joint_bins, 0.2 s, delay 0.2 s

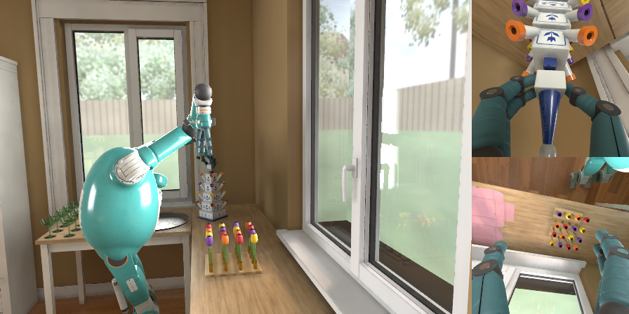R joints 127 9 78 101 55 116 -7, 288 -418 557, 0 0 -100, 0 100 0, 126, tips 0 -75 146, 12 74 147, -12 74 147. L joints 78 82 -55 91 -107 84 146, 563 458 380, 44 24 -86, -49 87 0, 35, tips 0 26 145, 12 -26 146, -12 -26 146. Torso joints 487. Base. Camera -38 -1625 656, 35 93 -10, 93 -36 -2

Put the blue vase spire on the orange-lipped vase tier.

128 128 128 128 128 128 128 255 128 128 128 128 128 128 128 128 128 121 132 128 139 122 117 134 40 128 128 128 128 128 128 128 128 128 128 128 128 128
